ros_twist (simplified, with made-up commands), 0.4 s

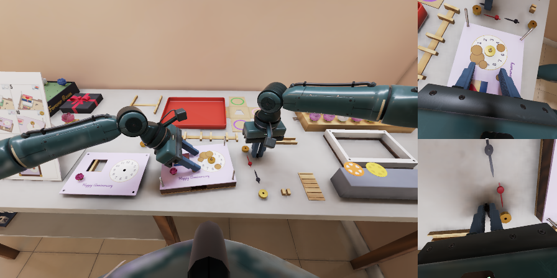R 503 -160 15, 1 0 -100, -11 99 0, 11. L 451 41 44, 8 -65 -76, -99 -12 0, 49. Base. Head 0 44. Camera 110 0 457, 72 0 -69, 0 -100 0

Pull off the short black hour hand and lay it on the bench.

right_twist: {linear: {x: -0.001, y: -0.001, z: -0.008}, angular: {x: 0.00, y: 0.00, z: 0.00}}
right_gripper: {position: 0.000}
left_twist: {linear: {x: 0.000, y: 0.000, z: 0.000}, angular: {x: 0.00, y: 0.00, z: 0.00}}
left_gripper: {position: 0.049}
cmd_vel: {linear: {x: 0.000, y: 0.000}, angular: {z: 0.000}}
head: {pan: 0.00, tilt: 0.00}
